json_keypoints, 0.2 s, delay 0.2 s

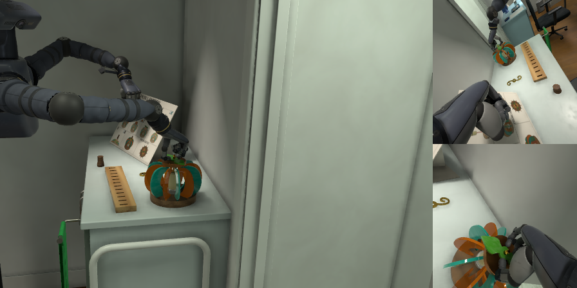R 612 -285 1096, 0 -5 -100, 93 37 -2, 17, tips 17 24 107, 17 67 108, 6 45 63, -10 43 56, -22 42 51. L 500 220 1181, 0 0 -100, -34 94 0, 0, tips 21 -44 80, 17 -48 125, 6 -43 74, -10 -40 66, -22 -39 59. Base. Camera 306 -1689 1592, 30 91 -28, 95 -30 5
{"right": {"points": [611.1, -278.7, 1216.0, 594.7, -291.8, 1096.4, 628.7, -278.2, 1095.8], "thumb": [17.5, 24.5, 107.1], "index": [17.3, 67.3, 108.2], "middle": [6.2, 44.9, 63.0], "ring": [-10.4, 42.6, 55.6], "little": [-22.0, 41.7, 50.7]}, "left": {"points": [500.0, 220.3, 1300.7, 496.3, 229.8, 1180.7, 503.2, 211.0, 1180.7], "thumb": [21.4, -44.1, 80.4], "index": [17.1, -48.3, 124.7], "middle": [6.3, -43.3, 74.2], "ring": [-10.2, -39.8, 66.2], "little": [-21.9, -38.6, 59.4]}, "base": [0.0, 0.0, 0.000]}

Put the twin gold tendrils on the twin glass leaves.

{"right": {"points": [610.1, -272.0, 1251.7, 590.9, -286.6, 1132.2, 630.7, -269.8, 1131.5], "thumb": [16.5, 19.5, 106.1], "index": [16.3, 73.3, 107.2], "middle": [6.2, 42.5, 72.1], "ring": [-10.4, 40.5, 63.3], "little": [-21.1, 39.1, 57.5]}, "left": {"thumb": [22.0, -44.7, 81.1], "index": [17.0, -48.2, 125.0], "ring": [-9.4, -39.5, 66.7], "little": [-21.8, -38.6, 59.3]}}
